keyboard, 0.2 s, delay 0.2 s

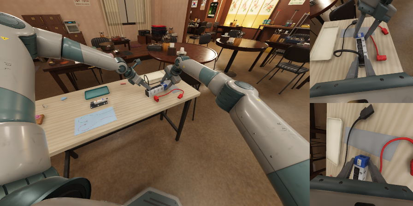R 74 451 706, -34 86 39, 49 51 -71, 55. L -48 419 632, 53 76 37, 57 0 -82, 21. Camera 487, 0 67 74, 100 0 0

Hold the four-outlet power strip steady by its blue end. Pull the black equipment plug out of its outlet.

R> d1 x14 L> d4 r5 w3 k5 j8 x21
